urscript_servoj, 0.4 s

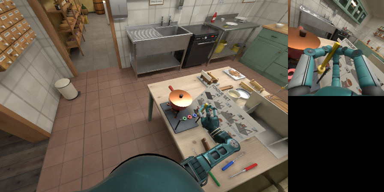R joints 57 31 57 90 -94 0, 570 -337 1069, 100 -6 -1, -6 -100 -1, 7, tips 0 -21 152, 6 4 147, -7 4 147. Torso joints 751. Base. Head 9 49. Camera 108 11 1643, 65 10 -75, 15 -99 0
servoj([0.9946, 0.5487, 1.0001, 1.5626, -1.6331, -0.0086])
rq_move(242)
set_thumb([0.000, -0.021, 0.152])
set_index([0.006, 0.004, 0.147])
set_middle([-0.007, 0.004, 0.147])
set_torso([0.751])
set_base([0.000, 0.000, 0.0000])
set_head([0.1505, 0.8501])

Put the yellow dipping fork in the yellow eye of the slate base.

servoj([0.9945, 0.5613, 0.9177, 1.5507, -1.6327, -0.0736])
rq_move(249)
set_thumb([0.000, 0.005, 0.138])
set_index([-0.011, -0.006, 0.133])
set_middle([0.011, -0.006, 0.133])
set_base([0.000, 0.000, -0.0003])
